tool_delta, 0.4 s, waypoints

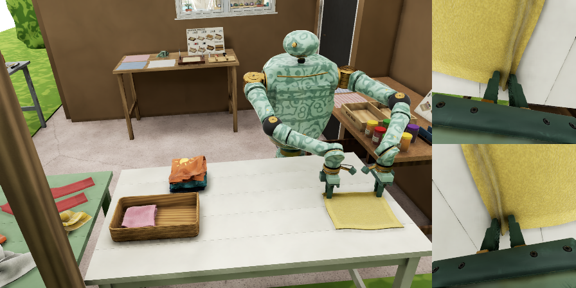R 450 920 1173, 1 100 0, -4 0 -100, 17. L 664 920 1169, 0 100 -1, 3 1 100, 17. Base. Camera 1736, -2 48 88, 100 5 0

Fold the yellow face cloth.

R500501504501500500496 L500500503500500500496 B500500500
